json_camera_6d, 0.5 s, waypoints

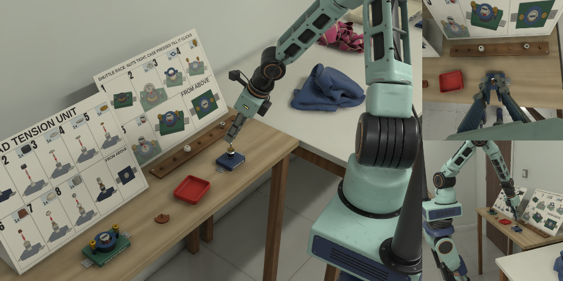R 59 -17 1583, -35 64 69, 44 -53 72, 12. Base. Camera 1035, 0 -80 -60
{"arm": {"position": [0.059, -0.017, 1.583], "rotation": [-0.824, -0.559, 0.096, 0.445, -0.532, 0.721], "gripper": 0.012}, "base": [0.000, 0.000, 0.000]}

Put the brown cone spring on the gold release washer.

{"arm": {"position": [0.059, -0.011, 1.588], "rotation": [-0.823, -0.559, 0.096, 0.445, -0.531, 0.721], "gripper": 0.000}, "base": [0.000, 0.000, 0.000]}
